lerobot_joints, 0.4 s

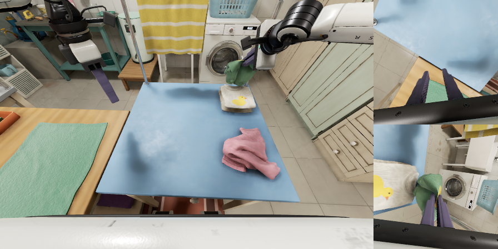R joints 118 43 -118 96 -115 53 -23, 677 -250 976, 74 -3 -67, 67 -2 74, 6. L joints 120 46 -110 92 -69 91 -8, 484 256 956, 0 0 -100, -79 -62 0, 36. Torso joints 267. Base. Head 0 52. Camera 145 0 1229, 61 0 -79, 0 -100 0
{"right_j1.pos": 117.8, "right_j2.pos": 43.3, "right_j3.pos": -118.3, "right_j4.pos": 95.6, "right_j5.pos": -114.8, "right_j6.pos": 52.7, "right_j7.pos": -23.5, "right_grip.pos": 5, "left_j1.pos": 119.7, "left_j2.pos": 45.5, "left_j3.pos": -109.7, "left_j4.pos": 92.3, "left_j5.pos": -69.5, "left_j6.pos": 91.5, "left_j7.pos": -8.3, "left_grip.pos": 28, "t1.pos": 266.8, "forward.pos": 0.0, "left.pos": 0.0, "turn_left.pos": 0.0, "pan.pos": 0.1, "tilt.pos": 52.1}

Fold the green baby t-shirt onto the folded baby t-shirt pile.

{"right_j1.pos": 119.9, "right_j2.pos": 47.8, "right_j3.pos": -120.2, "right_j4.pos": 106.5, "right_j5.pos": -119.7, "right_j6.pos": 55.4, "right_j7.pos": -16.6, "right_grip.pos": 4, "left_j1.pos": 119.8, "left_j2.pos": 45.5, "left_j3.pos": -109.7, "left_j4.pos": 92.3, "left_j5.pos": -69.5, "left_j6.pos": 91.5, "left_j7.pos": -8.3, "left_grip.pos": 28, "t1.pos": 266.5, "forward.pos": 0.1, "left.pos": 0.0, "turn_left.pos": 0.0, "pan.pos": 0.1, "tilt.pos": 52.1}
